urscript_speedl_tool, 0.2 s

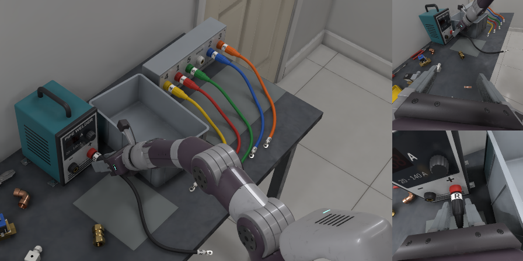R -133 1283 1052, -64 67 38, 61 14 78, 36. L -149 1161 603, 1 50 87, 93 31 -19, 94. Camera 1343, 7 73 68, 100 -9 0

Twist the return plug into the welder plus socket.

speedl(in_tool([0.003, 0.001, 0.003, -0.21, -0.02, -0.22]), a=5) # right
rq_move(156) # right
speedl(in_tool([0.000, 0.000, 0.000, 0.00, 0.00, 0.00]), a=5) # left
rq_move(0) # left
